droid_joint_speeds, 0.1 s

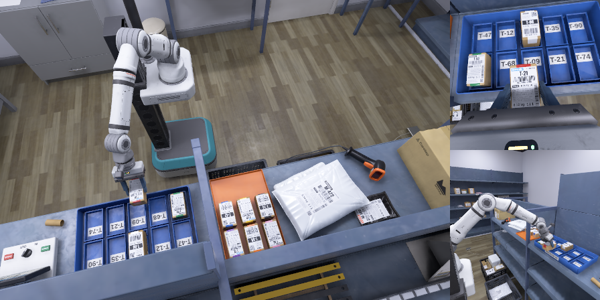R joints 107 40 81 20 33 -35, -113 -708 108, 4 -50 -86, -100 -6 0, 57. Torso joints 547. Base. Camera 193 -1120 1112, 6 47 -88, 99 -16 -1

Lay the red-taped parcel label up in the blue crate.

[0.21, 0.51, -0.96, -0.05, 0.48, -0.05, 0.51, 0.000, 0.000, 0.000, 0.00]
